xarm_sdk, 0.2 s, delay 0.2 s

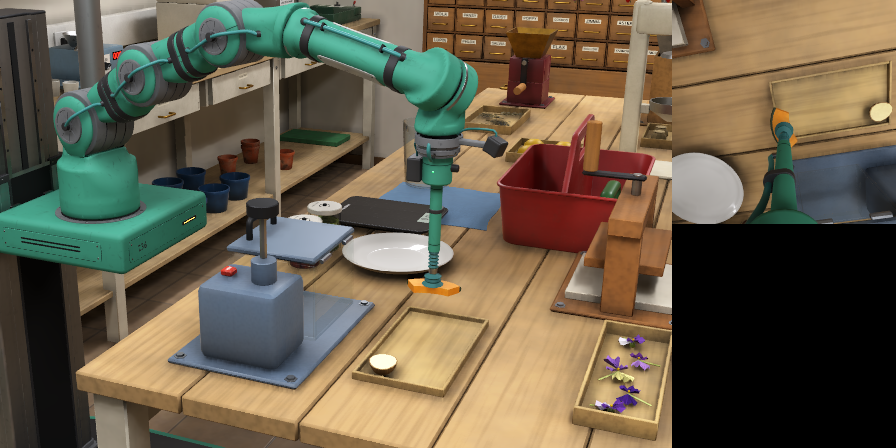R 778 -147 62, 0 0 -100, 0 -100 0, 0. Camera 1154 -1427 612, -37 87 -32, 92 39 0
arm.set_servo_cartesian([777.9, -146.7, 62.2, -179.9, 0.1, 0.0])
arm.set_gripper_position(0)

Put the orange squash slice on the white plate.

arm.set_servo_cartesian([779.8, -148.2, 61.4, -179.9, 0.1, 0.0])
